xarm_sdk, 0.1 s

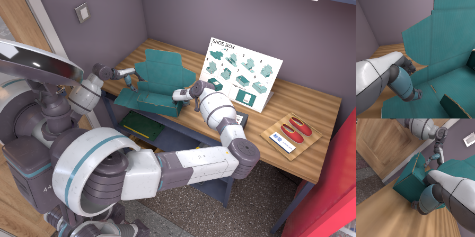R 691 43 883, 26 22 -94, -30 94 14, 5, tips 21 44 152, 29 69 153, 6 70 153. L 651 333 909, 16 -44 -88, -97 -21 -7, 50, tips 21 -22 153, 30 -93 154, 6 -93 154. Base. Camera -82 -587 1953, 49 42 -77, 60 -80 -6
right.set_servo_cartesian([690.6, 43.3, 882.6, 171.8, 17.9, -164.8])
right.set_gripper_position(33)
right.move_thumb(20.9, 44.3, 152.1)
right.move_index(28.6, 68.7, 152.6)
right.move_middle(5.6, 69.9, 153.2)
left.set_servo_cartesian([651.3, 332.9, 908.9, -175.4, -27.6, -79.9])
left.set_gripper_position(360)
left.move_thumb(21.1, -22.5, 153.2)
left.move_index(29.9, -93.3, 154.5)
left.move_middle(5.6, -93.4, 154.3)
base.move(0.0, 0.0, 0.0)

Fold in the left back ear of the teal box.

right.set_servo_cartesian([691.9, 42.4, 869.7, 172.6, 17.7, -164.6])
right.set_gripper_position(0)
right.move_thumb(23.9, 67.5, 143.2)
right.move_index(29.2, 56.7, 148.1)
right.move_middle(6.2, 64.5, 150.9)
left.set_servo_cartesian([641.0, 325.7, 907.4, -175.5, -27.5, -79.8])
left.set_gripper_position(362)
left.move_thumb(21.3, -21.9, 153.2)
left.move_index(29.8, -92.8, 154.4)
left.move_middle(5.7, -92.9, 154.2)
base.move(-0.1, 0.0, 0.0)
